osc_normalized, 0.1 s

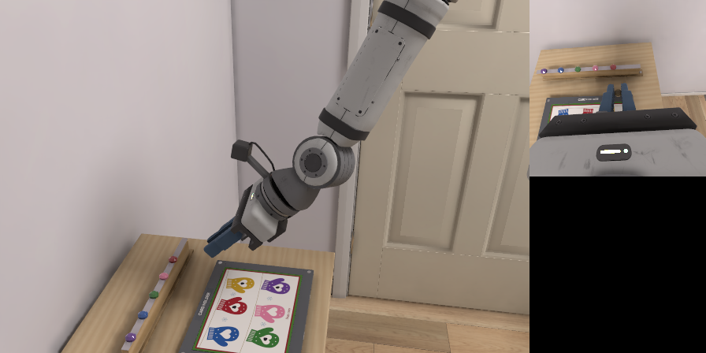R 751 119 66, 72 -12 -69, -17 -99 0, 12. Camera 683 790 548, -1 -88 -48, -100 2 -1

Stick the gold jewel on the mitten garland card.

[-0.046, 0.033, -0.026, 0.000, 0.000, 0.000, 0.99]
